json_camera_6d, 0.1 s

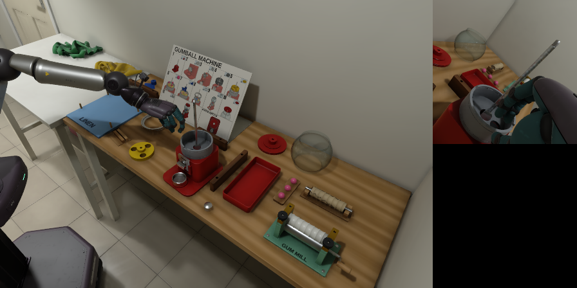R -138 -53 1012, 35 76 55, 89 -8 -45, 18, tips 15 30 125, 24 63 125, 7 64 125, -10 41 65, -21 39 59. Base. Camera 823, 0 -74 -67
{"arm": {"position": [-0.138, -0.053, 1.012], "rotation": [0.295, -0.648, 0.702, 0.890, -0.082, -0.449], "gripper": 0.018, "thumb": [0.015, 0.030, 0.125], "index": [0.024, 0.063, 0.125], "middle": [0.007, 0.064, 0.125], "ring": [-0.010, 0.041, 0.065], "little": [-0.021, 0.039, 0.059]}, "base": [0.000, 0.000, 0.000]}

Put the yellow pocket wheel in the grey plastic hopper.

{"arm": {"position": [-0.156, -0.068, 1.012], "rotation": [0.169, -0.698, 0.696, 0.932, -0.117, -0.344], "gripper": 0.018, "thumb": [0.015, 0.029, 0.125], "index": [0.024, 0.064, 0.125], "middle": [0.007, 0.064, 0.126], "ring": [-0.010, 0.041, 0.067], "little": [-0.021, 0.039, 0.059]}, "base": [0.000, 0.000, 0.000]}
